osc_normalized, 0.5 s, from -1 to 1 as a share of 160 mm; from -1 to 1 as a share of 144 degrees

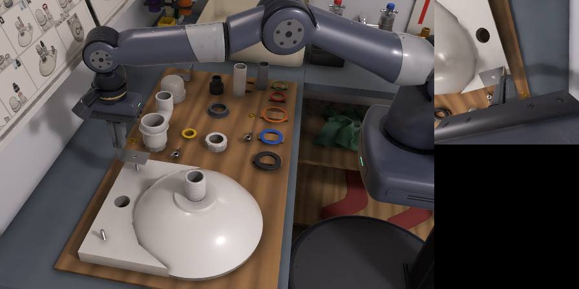R 714 202 884, 0 0 -100, 100 1 0, 2. Base. Camera 365 864 1494, 15 -75 -65, -98 -21 2

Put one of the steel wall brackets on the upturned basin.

[0.011, -0.027, -0.107, 0.000, 0.000, 0.000, 1.00, 0.000, 0.000, 0.000]
